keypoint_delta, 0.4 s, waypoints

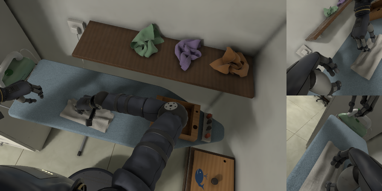R -220 901 369, 0 100 0, -94 0 33, 42, tips 15 18 124, 23 75 125, 6 75 125, -10 40 66, -21 39 59. L -428 802 397, 20 97 17, -71 26 -65, 17, tips 15 -31 124, 24 -63 125, 6 -63 125, -10 -40 66, -21 -39 60. Base. Camera 1833, 6 88 47, 100 -7 0

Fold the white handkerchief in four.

R489533500503500499495500503t500500500i500501500m500500500r500500499l500500499 L501500499502498504496501498t500500500i500500500m500500500r500499500l501500500 B500500500
